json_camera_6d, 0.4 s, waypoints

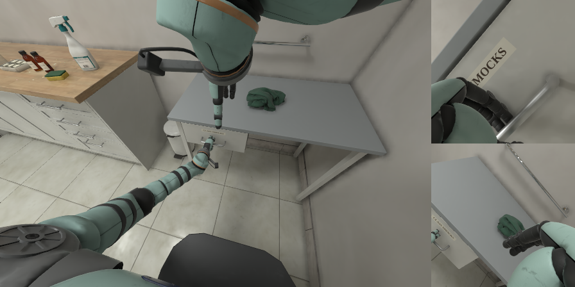R 17 -76 304, 4 62 79, 24 -77 59, 81, tips 13 -10 103, 18 89 104, 3 90 105. L -18 0 834, 18 -2 98, -16 99 5, 21, tips 13 -22 105, 18 -56 105, 4 -55 105. Base. Head 14 43. Camera 719, -4 -61 -79
{"right": {"position": [0.017, -0.076, 0.304], "rotation": [-0.969, -0.166, 0.180, 0.242, -0.769, 0.591], "gripper": 0.081, "thumb": [0.013, -0.010, 0.103], "index": [0.018, 0.089, 0.104], "middle": [0.003, 0.090, 0.105]}, "left": {"position": [-0.018, 0.000, 0.834], "rotation": [0.970, 0.167, -0.178, -0.160, 0.986, 0.055], "gripper": 0.021, "thumb": [0.013, -0.022, 0.105], "index": [0.018, -0.056, 0.105], "middle": [0.004, -0.055, 0.105]}, "base": [0.000, 0.000, 0.000], "head": [0.248, 0.749]}

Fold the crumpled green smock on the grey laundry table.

{"right": {"position": [0.017, -0.076, 0.304], "rotation": [-0.969, -0.167, 0.180, 0.242, -0.770, 0.591], "gripper": 0.081, "thumb": [0.013, -0.010, 0.103], "index": [0.018, 0.089, 0.104], "middle": [0.003, 0.090, 0.105]}, "left": {"position": [-0.018, 0.000, 0.832], "rotation": [0.970, 0.164, -0.179, -0.157, 0.986, 0.054], "gripper": 0.006, "thumb": [0.013, -0.030, 0.105], "index": [0.018, -0.048, 0.105], "middle": [0.004, -0.047, 0.105]}, "base": [-0.001, 0.000, 0.000], "head": [0.251, 0.749]}
